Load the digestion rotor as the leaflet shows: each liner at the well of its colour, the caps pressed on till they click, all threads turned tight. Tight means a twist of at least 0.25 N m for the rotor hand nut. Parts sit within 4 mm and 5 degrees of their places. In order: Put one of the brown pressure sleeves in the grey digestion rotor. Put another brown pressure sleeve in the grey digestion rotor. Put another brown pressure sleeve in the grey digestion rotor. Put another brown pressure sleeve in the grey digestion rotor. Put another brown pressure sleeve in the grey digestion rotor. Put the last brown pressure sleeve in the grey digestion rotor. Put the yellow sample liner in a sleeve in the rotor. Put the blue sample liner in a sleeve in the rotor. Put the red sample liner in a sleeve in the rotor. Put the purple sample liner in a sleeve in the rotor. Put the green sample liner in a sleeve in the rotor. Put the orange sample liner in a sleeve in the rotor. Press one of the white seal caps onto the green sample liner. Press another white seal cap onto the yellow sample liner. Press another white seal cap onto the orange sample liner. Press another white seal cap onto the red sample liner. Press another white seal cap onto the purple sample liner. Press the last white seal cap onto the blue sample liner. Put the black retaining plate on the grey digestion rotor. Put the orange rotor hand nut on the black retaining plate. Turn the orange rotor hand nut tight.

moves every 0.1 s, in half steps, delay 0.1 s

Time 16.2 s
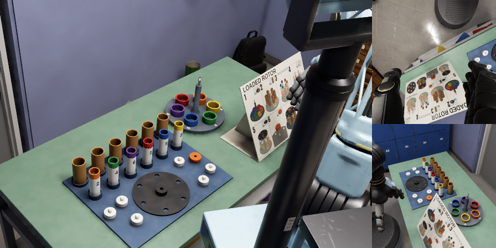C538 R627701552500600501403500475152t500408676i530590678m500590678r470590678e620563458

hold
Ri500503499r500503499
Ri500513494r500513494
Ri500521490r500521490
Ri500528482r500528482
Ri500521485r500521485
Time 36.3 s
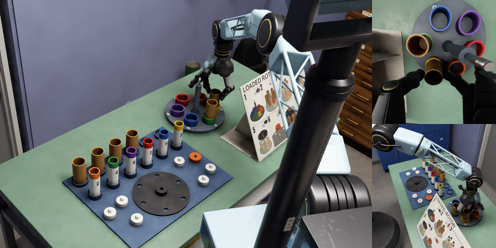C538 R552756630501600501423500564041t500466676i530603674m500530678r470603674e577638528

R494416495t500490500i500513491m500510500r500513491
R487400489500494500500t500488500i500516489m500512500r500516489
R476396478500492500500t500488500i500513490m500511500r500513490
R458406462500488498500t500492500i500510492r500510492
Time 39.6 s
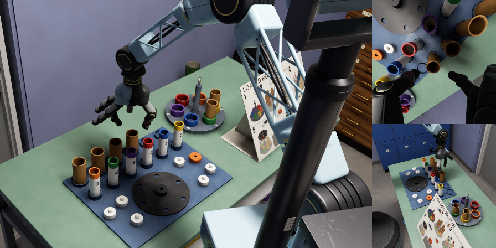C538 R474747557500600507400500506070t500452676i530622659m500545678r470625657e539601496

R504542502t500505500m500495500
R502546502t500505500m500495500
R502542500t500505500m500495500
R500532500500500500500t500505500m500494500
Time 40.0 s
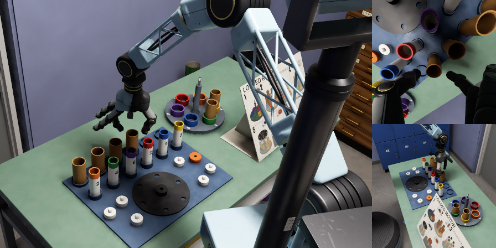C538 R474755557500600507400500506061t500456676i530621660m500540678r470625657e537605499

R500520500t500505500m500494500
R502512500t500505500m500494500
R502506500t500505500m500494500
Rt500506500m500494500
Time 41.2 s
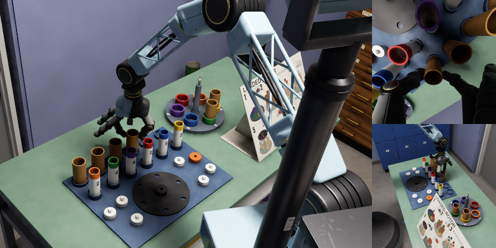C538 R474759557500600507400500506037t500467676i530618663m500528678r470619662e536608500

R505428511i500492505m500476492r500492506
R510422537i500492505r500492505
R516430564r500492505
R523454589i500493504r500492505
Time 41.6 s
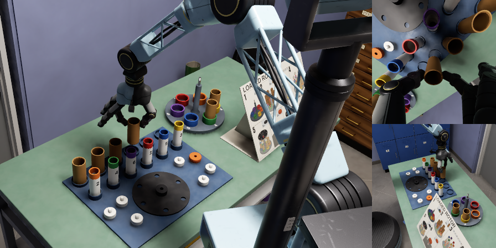C538 R475746560500600508400500506037t500468675i530607670m500528678r470610668e541601497

R528476599498498500500r500492505
R534488604i500495503r500492504
R538490602i500496502
R547490597
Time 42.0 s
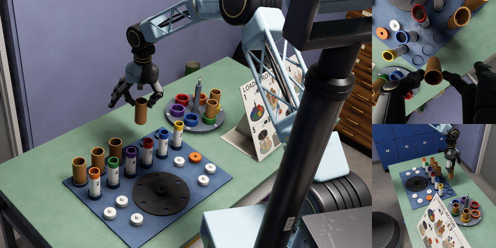C538 R481739580500600506400500505036t500468675i530601674m500528678r470601674e546607505

R553492596r500496501
R557492592
R561492590i500498500r500498501
R566490587502498500500
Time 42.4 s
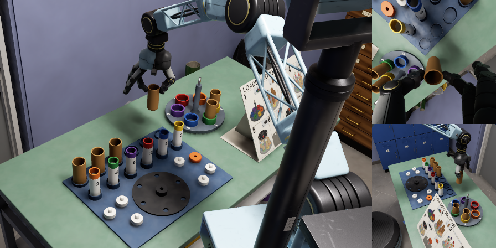C538 R491737600500600506400500505036t500468675i530598675m500528678r470595676e552616513

R568490583
R572490581i500498501
R575492578
R579492576
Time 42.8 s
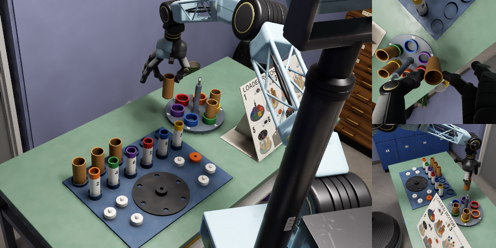C538 R505735618500600506400500504036t500468675i530596675m500528678r470595676e558626520

R582492570
R586492563502498500500
R591496557
R589510551
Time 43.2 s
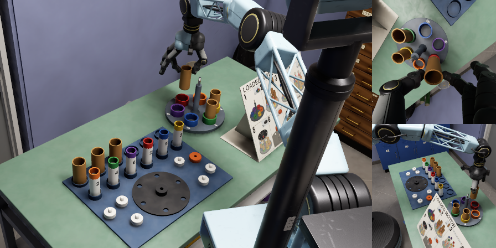C538 R522733634500600507400500503036t500468675i530594676m500528678r470595676e565636525

R580528544500500500500
R550544527
R521550512
R502542500
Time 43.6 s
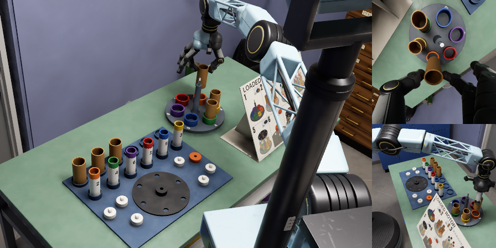C538 R538738643499600506400499503036t500468675i530594676m500528678r470595676e572647530

R498528500
R500514500
R500510500
hold
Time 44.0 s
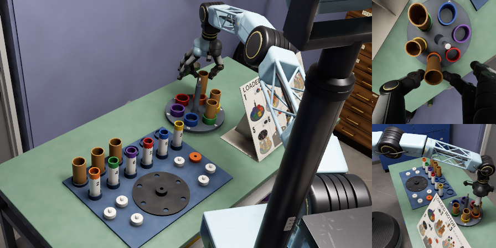C538 R539745643500600507400499503036t500468675i530594676m500528678r470595676e571651530

hold
hold
R500508500
R500516500
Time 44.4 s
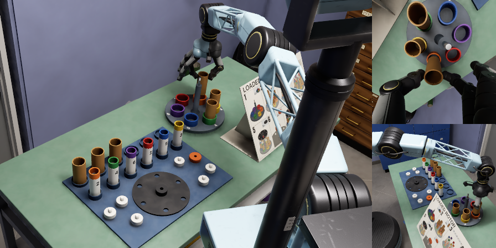C538 R539746643500600507400499503036t500468675i530594676m500528678r470595676e571651530

R500522500
R500522500
R500522500
R500524500
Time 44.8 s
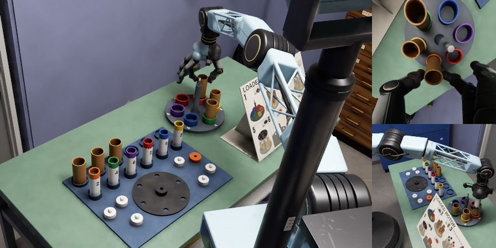C538 R539750643500600507400499503036t500468675i530594676m500528678r470595676e571654531

R500526500
R500530500
R500526500
R500518498
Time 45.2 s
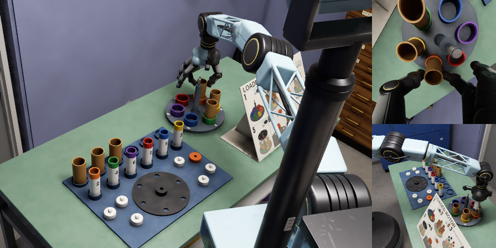C538 R538756643500600507400499503036t500468675i530594676m500528678r470595676e571657531

hold
hold
R502506500
hold
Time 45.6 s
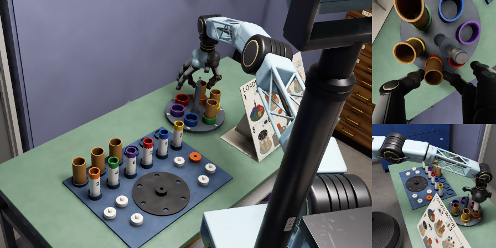C538 R538757643500600507400499503036t500468675i530594676m500528678r470595676e571658531

Rt500511497m500481494
Rt500504499m500493498
R500504500t500499500m500500501
Rm500501500
R500502498t500499500
R500488498t500499500m500500499
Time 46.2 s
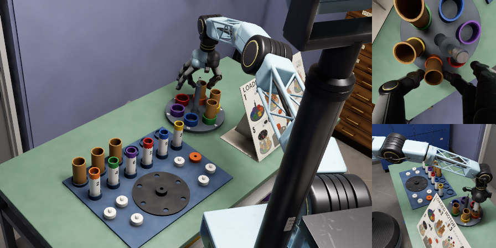C538 R539758643500600507400499503040t500467675i530594676m500530678r470595676e571658531

R500470500t500497500m500502500
R500442500t500492500i500510495m500508500r500510495
R496420496t500488500i500517491m500512500r500517491
R491402487t500488500i500517491m500513500r500520488
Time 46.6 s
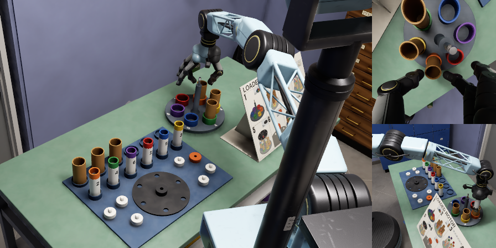C538 R538750643500600507400499503048t500462675i530599675m500534678r470599674e571654531

R480398474500502500500t500490501i500516489m500510500r500516489e508414481
R468406459t500495500i500514489r500514489
R454420441500502500500i500512491r500510492
R443444426498502500500
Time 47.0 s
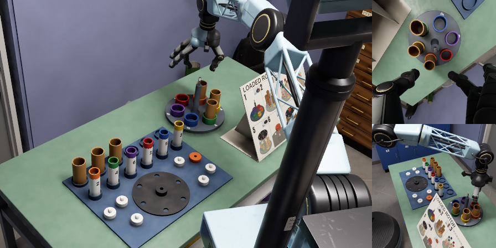C538 R534730636500600508400499504070t500452676i530618662m500545678r470619661e572636527

R434464417498504500500i500504497r500504497
R432486415
R432496413498502500500
R430504411498502500500
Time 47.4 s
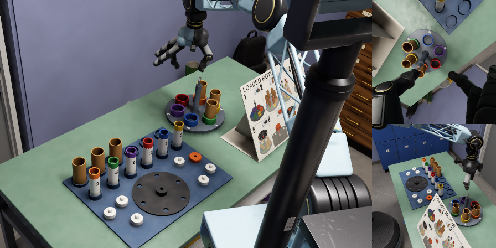C538 R520724619500600508400500506070t500452676i530624657m500546678r470625657e569616518

R430504411
R430504411498502500500
R430504411498504500500
R430504413
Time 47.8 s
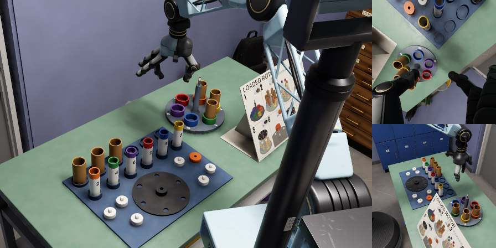C538 R505724600500600508400500507071t500452676i530624657m500546678r470625657e563605509

R430504413500502500500
R432504411500502500500
R432504411498504500500
R430504413
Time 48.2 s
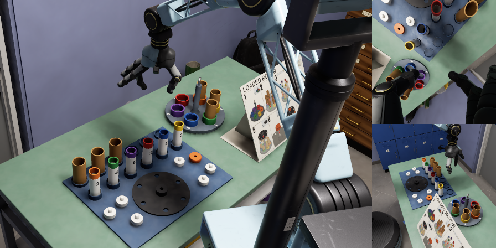C538 R491726581501600508400500510071t500452676i530624657m500546678r470625657e555598501

R430504413
R430504411500502500500
R430506411
R430508413500502502500
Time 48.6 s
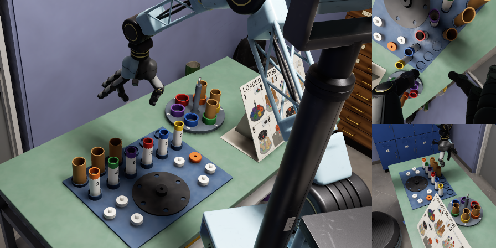C538 R476727563501600508401500512071t500452676i530624657m500546678r470625657e547593493

R434518415498502502500
R443542426498502500500
R456564441
R473574467
